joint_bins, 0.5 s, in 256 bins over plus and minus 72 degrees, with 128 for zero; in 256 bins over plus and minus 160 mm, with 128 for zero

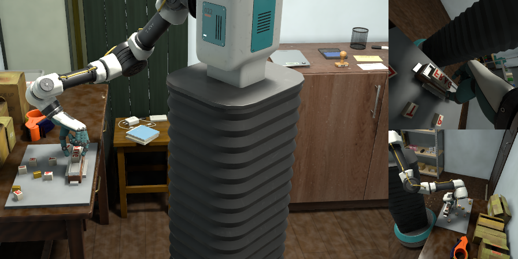R joints 4 40 82 77 -108 -147, 304 -387 830, 22 26 -94, -77 64 0, 22, tips 15 21 124, 15 73 125, 6 44 72, -10 41 63, -21 39 57. Torso joints 449. Base. Camera 1103 974 1712, -62 -63 -46, -72 70 1

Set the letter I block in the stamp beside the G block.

118 141 133 147 165 175 57 128 128 128 128 128 128 128 128 129 128 128 129 128 128 129 128 128 128 128
